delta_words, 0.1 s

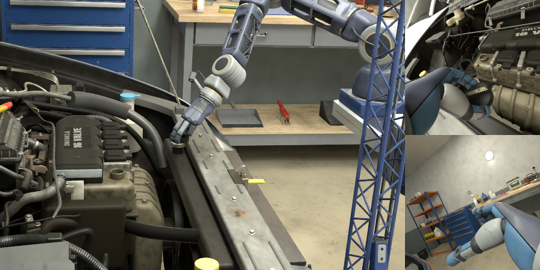R 646 421 2286, -99 9 12, 9 -29 95, 81, tips 13 -10 103, 18 89 104, 3 90 105, -11 90 102. L -28 594 1724, -37 91 17, 40 -1 92, 45, tips 13 -10 104, 20 -68 105, 5 -67 105, -9 -36 47. Camera 1439, 2 32 95, 100 -5 0

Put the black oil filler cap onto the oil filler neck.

R right 0 L left 34 up 7 near 38 tipnear 1 ccw 14 close 15t501482498i499510499m500507499r500499500
